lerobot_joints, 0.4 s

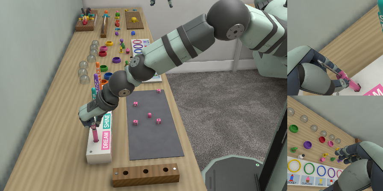R joints 156 29 36 97 58 -17 -18, 546 -264 331, 0 0 -100, 97 -26 0, 81, tips 13 -10 103, 18 89 104, 3 90 105, -11 90 102. L joints 124 31 4 72 3 -12 -8, 649 398 111, 8 -21 -97, -94 -35 0, 4, tips 13 -28 105, 13 -50 106, 6 -38 54, -8 -36 48. Torso joints 700. Base. Camera 361 940 600, 19 -82 -54, -98 -22 -1
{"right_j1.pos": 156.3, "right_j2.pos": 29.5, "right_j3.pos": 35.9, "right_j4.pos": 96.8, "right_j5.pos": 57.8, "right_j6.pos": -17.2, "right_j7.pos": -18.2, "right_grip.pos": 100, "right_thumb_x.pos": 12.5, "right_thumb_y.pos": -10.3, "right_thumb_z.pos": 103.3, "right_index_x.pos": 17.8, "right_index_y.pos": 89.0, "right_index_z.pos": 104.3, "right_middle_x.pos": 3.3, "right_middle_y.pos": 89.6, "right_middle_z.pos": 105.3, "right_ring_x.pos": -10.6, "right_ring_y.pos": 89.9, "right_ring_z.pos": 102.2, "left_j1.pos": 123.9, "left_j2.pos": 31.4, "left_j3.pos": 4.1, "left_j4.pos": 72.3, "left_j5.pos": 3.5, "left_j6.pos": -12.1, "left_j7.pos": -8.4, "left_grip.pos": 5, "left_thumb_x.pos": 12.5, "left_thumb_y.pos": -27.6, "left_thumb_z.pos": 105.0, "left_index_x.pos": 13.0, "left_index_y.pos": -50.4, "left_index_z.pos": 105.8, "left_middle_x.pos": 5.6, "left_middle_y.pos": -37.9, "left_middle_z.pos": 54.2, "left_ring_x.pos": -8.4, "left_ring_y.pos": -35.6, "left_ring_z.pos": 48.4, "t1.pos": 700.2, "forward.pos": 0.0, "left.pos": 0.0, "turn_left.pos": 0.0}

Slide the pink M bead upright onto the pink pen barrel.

{"right_j1.pos": 156.2, "right_j2.pos": 29.4, "right_j3.pos": 35.9, "right_j4.pos": 96.7, "right_j5.pos": 57.8, "right_j6.pos": -17.2, "right_j7.pos": -18.2, "right_grip.pos": 100, "right_thumb_x.pos": 12.5, "right_thumb_y.pos": -10.3, "right_thumb_z.pos": 103.3, "right_index_x.pos": 17.8, "right_index_y.pos": 89.0, "right_index_z.pos": 104.3, "right_middle_x.pos": 3.3, "right_middle_y.pos": 89.6, "right_middle_z.pos": 105.3, "right_ring_x.pos": -10.6, "right_ring_y.pos": 89.9, "right_ring_z.pos": 102.2, "left_j1.pos": 122.4, "left_j2.pos": 31.5, "left_j3.pos": 4.4, "left_j4.pos": 71.7, "left_j5.pos": 2.9, "left_j6.pos": -11.4, "left_j7.pos": -8.4, "left_grip.pos": 1, "left_thumb_x.pos": 12.6, "left_thumb_y.pos": -28.1, "left_thumb_z.pos": 104.5, "left_index_x.pos": 13.0, "left_index_y.pos": -50.0, "left_index_z.pos": 105.3, "left_middle_x.pos": 5.5, "left_middle_y.pos": -37.4, "left_middle_z.pos": 54.4, "left_ring_x.pos": -8.4, "left_ring_y.pos": -35.6, "left_ring_z.pos": 48.4, "t1.pos": 700.2, "forward.pos": 0.1, "left.pos": -0.1, "turn_left.pos": 0.0}
